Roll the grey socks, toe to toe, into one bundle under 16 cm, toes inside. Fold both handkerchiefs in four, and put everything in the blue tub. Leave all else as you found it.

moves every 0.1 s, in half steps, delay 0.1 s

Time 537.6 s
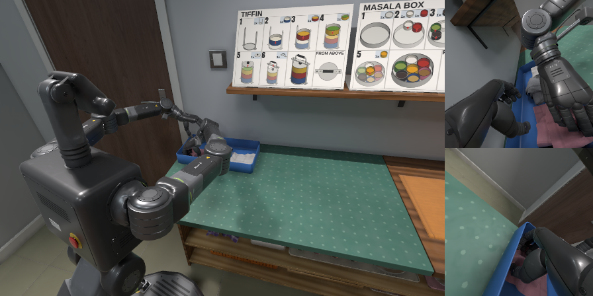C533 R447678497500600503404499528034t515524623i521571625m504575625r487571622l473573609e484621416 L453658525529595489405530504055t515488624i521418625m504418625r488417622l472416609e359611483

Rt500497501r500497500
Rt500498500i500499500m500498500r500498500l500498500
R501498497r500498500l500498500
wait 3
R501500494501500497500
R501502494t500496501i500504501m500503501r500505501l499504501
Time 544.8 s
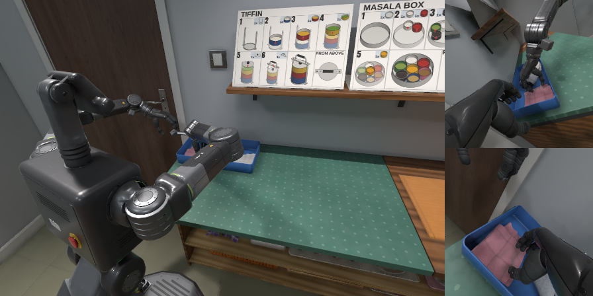C533 R455673503497600501507499600043t515518624i521576625m504575625r487577622l472578609e495605412 L417648519529595489405530504055t515488624i521418625m504419625r488418622l472416609e322605477

L501498497
R502498496
R502504496
R504508495
R504510495
R507508496
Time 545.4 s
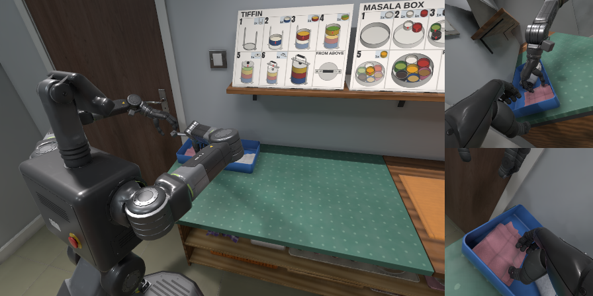C533 R455674503498600501507499600043t515518624i521576625m504575625r487577622l472578609e495606412 L417648519529595489405530504055t515488624i521418625m504419625r488418622l472416609e322606477

R505510497
R505510497
R502510496
R501508497
R501506497
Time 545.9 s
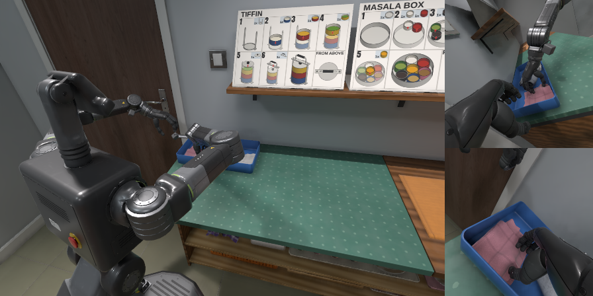C533 R456677502497600501507499600043t515518624i521576625m504575625r487577622l472578609e495608411 L417648519529595489405530504055t515488624i521418625m504419625r488418622l472416609e322606477

R501504497
R501502497
hold
R501500497
Ri500500501m500501500
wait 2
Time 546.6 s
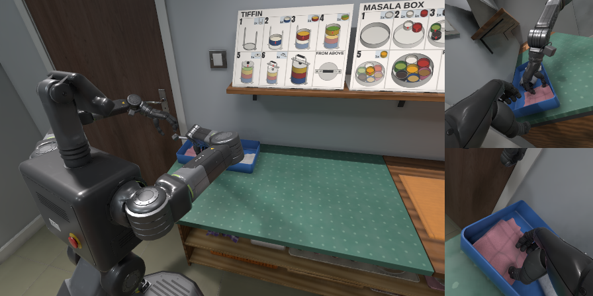C533 R456678502498600501507499600043t515518624i521576625m504575625r487577622l472578609e495609411 L417648519529595489405530504055t515488624i521418625m504419625r488418622l472416609e322606477

hold
Ri500501500
hold
hold
R501500497503500501500
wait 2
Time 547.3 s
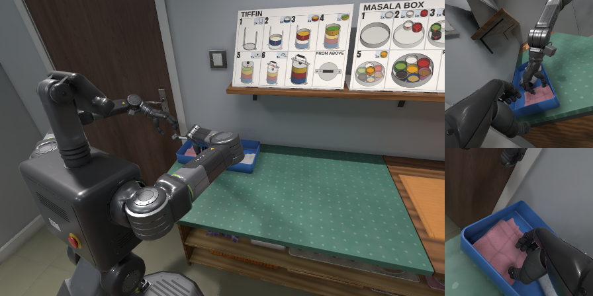C533 R456678503497600502507498600043t515518624i521576626m504576625r487577622l472578609e495609411 L417648519529595489405530504055t515488624i521418625m504419625r488418622l472416609e322606477

Ri500501499
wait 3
Ri500500501
Rt500496501i500504501m500504500r500504500l500504500
Rt500488500i500509500m500511500r500509500l500510500
R500500500502500499500t500486500i500511500m500511500r500509500l501507501
R501502502t500486500i500507500m500506500
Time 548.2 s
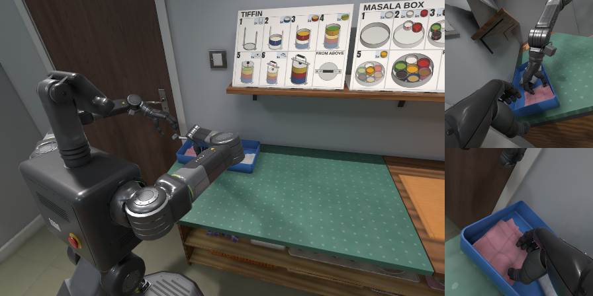C533 R456678503497600502507498600055t515512625i521582625m504583625r487583622l472586609e495609411 L417648519529595489405530504055t515488624i521418625m504419625r488418622l472416609e322606477

R501502504t500491499i500502500l500502500
R501500504t500494499
R499500503t500500499i500499500m500499500r500498500l499500499
R501500502t500513501i500495500m500497500r500495500l500495500
R501500502t501524500i500490500m500495500l500495500
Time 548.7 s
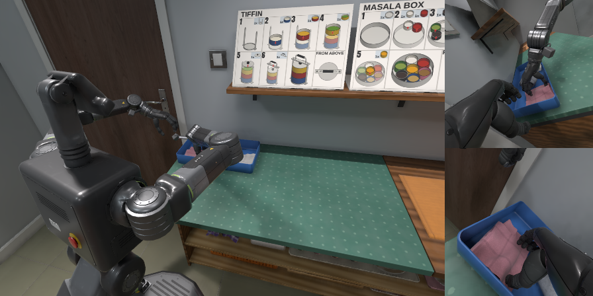C533 R456678504498600502507498600068t515503624i521586625m504585625r487585622l473587609e494609412 L417648519529595489405530504055t515488624i521418625m504419625r488418622l472416609e322606477

Rt501523499i500490499m500494499r500496500l500496500
Rt501513498m500494499r500494500l500494500
Rt500505499i500494500m500493500r500490500l500491500
Rt500499500i500496500m500494500r500491500l500491500
Rt499497501m500496501r500493500l500494500
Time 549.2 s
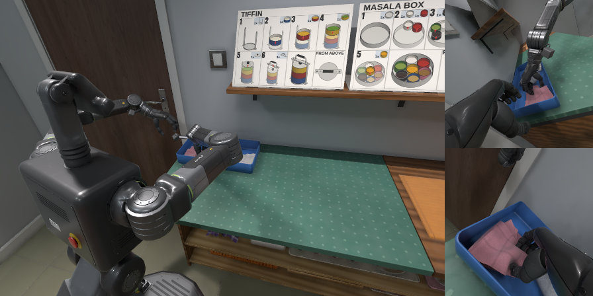C533 R456678505497600503507498600036t516525623i521574625m504576625r487574622l473576609e494609412 L417648519529595489405530504055t515488624i521418625m504419625r488418622l472416609e322606477

Ri500499500m500497500r500495500l500495500
hold
Rm500498500
Rr500498500l500498500
hold
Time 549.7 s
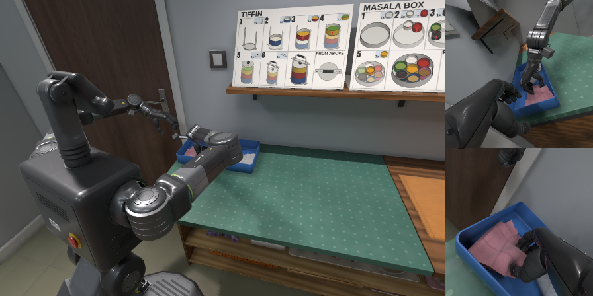C533 R456678505497600503507497600034t515523624i521572625m504572625r487567622l473569609e494609412 L417648519529595489405530504055t515488624i521418625m504419625r488418622l472416609e322606477

Ri500499500m500499500
hold
R501502497498500501500l500499500
Rm500499500
Rr500499500
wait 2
Ri500509500m500510500r500510500l500510500
Ri500519501m500516502r501515501l503510500
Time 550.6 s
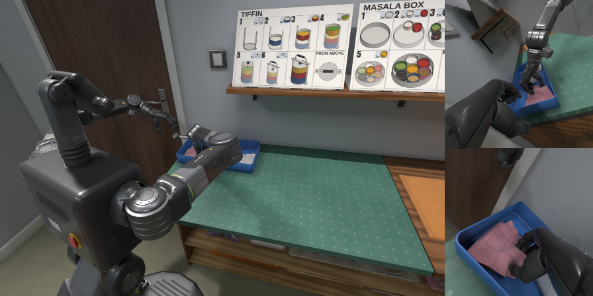C533 R456678505497600502507498600033t515523624i521571625m504571625r487566622l473568609e494609412 L417648519529595489405530504055t515488624i521418625m504419625r488418622l472416609e322606477

Ri499514501m500519502r501519502l503510500
Ri499508501m500519501r501519501l502507500
Ri500505501m500519500r500519499l500506500
Ri500505500m500517499r499518498l499506500
Ri500506500r499513498l499506499
